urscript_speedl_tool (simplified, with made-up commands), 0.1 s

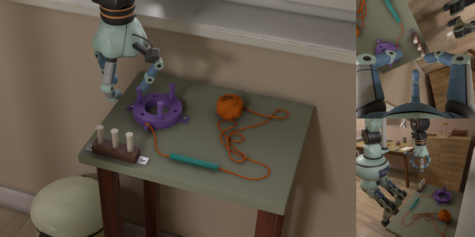R -98 611 863, 0 100 0, -98 0 -21, 47, tips 0 -39 141, 24 14 133, -24 14 133. Base. Camera 777, 0 62 79, 100 -1 0

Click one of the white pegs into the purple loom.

speedl(in_tool([-0.020, 0.038, 0.042, 0.00, 0.00, -0.34]), a=5)
rq_move(195)
set_thumb([0.000, 0.033, -0.014])
set_index([-0.004, -0.009, -0.005])
set_middle([0.004, -0.009, -0.005])
set_base([0.000, 0.000, 0.00])
